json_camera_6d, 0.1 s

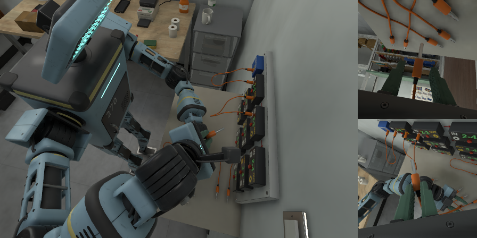R 69 48 440, 42 -18 89, 40 92 0, 12. L 12 241 758, -28 92 26, 92 34 -19, 42. Base. Camera 896, 0 -47 -88
{"right": {"position": [0.069, 0.048, 0.440], "rotation": [0.815, -0.358, -0.456, 0.400, 0.917, -0.005], "gripper": 0.012}, "left": {"position": [0.012, 0.241, 0.758], "rotation": [0.266, -0.181, 0.947, 0.921, 0.338, -0.194], "gripper": 0.042}, "base": [0.000, 0.000, 0.000]}

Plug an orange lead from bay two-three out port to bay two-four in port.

{"right": {"position": [0.069, 0.048, 0.440], "rotation": [0.815, -0.357, -0.456, 0.400, 0.917, -0.005], "gripper": 0.000}, "left": {"position": [0.012, 0.240, 0.759], "rotation": [0.266, -0.181, 0.947, 0.921, 0.337, -0.194], "gripper": 0.002}, "base": [0.000, 0.000, 0.000]}
